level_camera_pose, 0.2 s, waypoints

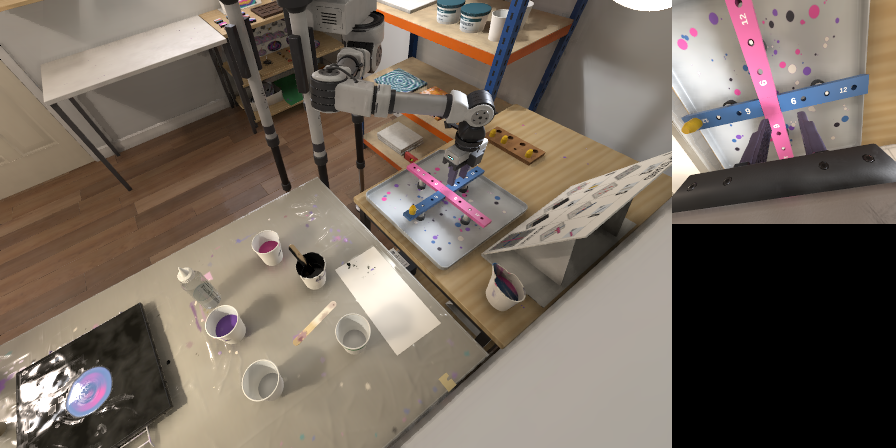R 297 658 649, 0 100 0, 83 -1 56, 38. Base. Camera 774, -7 79 61, 100 9 0
R574664412500600500583499556038 B500500500

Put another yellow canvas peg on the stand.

R586666419501600501583499556038
